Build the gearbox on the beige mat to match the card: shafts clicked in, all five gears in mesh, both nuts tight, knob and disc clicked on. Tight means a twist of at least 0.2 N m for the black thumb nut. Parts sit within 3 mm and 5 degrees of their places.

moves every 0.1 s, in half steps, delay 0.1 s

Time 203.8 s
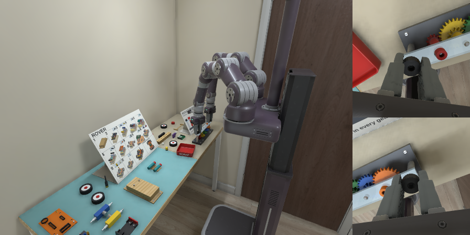C523 R569652588500600500572500570024e579528572 L538653537500600500588500547024e548536500

R501498497500390500500 L501498497500388500500
R501498497500388500500 L501496497500388500500
R501498497500388500500 L501498497501390502500
R501498497500390500500 L501498497501390502500
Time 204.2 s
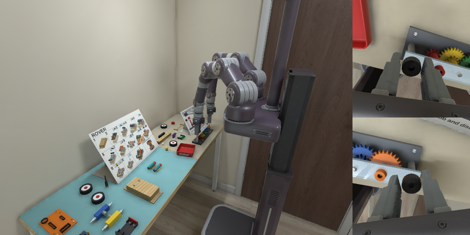C523 R569652588500600500505500600033e579528572 L538653537500600500532500595032e548536500

R502498499500390500500 L501498497500388500500
R502498499500390500500 L502498499500390500500
R501498497500390500500 L502498499500390500500
R501496497502390499500 L501498497500390500500
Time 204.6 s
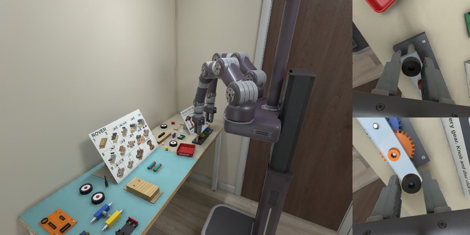C523 R569652588500600500429500571033e579528572 L538653537500600501451499587032e549536500

R501496497502390499500 L501498497500390500500
R501498497499390498500 L501498497500390500500
R501500497499390498500 L501498497502390499500
R501498497500392500500 L501498497502392499500
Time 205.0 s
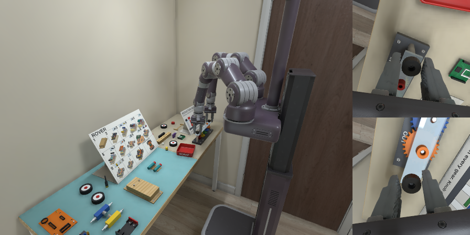C523 R569652588500600501400500494033e579527572 L538653537499600500402499522032e549536500

R501498497500390500500 L501498497500392500500
R501498497500390500500 L501498497500390500500
R501498497500390500500 L501500497500388500500
R501498497502390499500 L501498497500388500500
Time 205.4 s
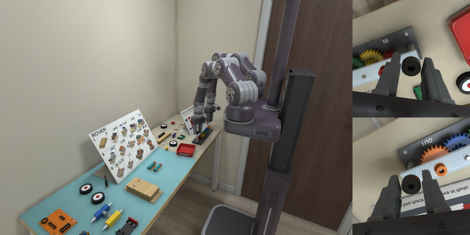C523 R569652588500600500436500423033e579527573 L538653537500600500418500443032e549536500

R501498497502390499500 L501498497500392500500
R501498497499388498500 L501498497502390499500
R502498499499388498500 L501498497502388499500
R500496500500388500500 L501498497500388500500
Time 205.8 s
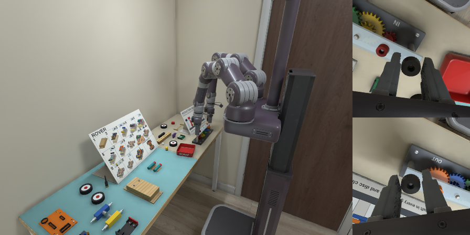C523 R569652588500600500514500401033e578527573 L538653537500600500486500401032e548536500

R501496497500390500500 L501498497500390500500
R501498497502390499500 L501498497501390502500
R501498497500392500500 L501498497501390502500
R501498497500390500500 L502498499500388500500
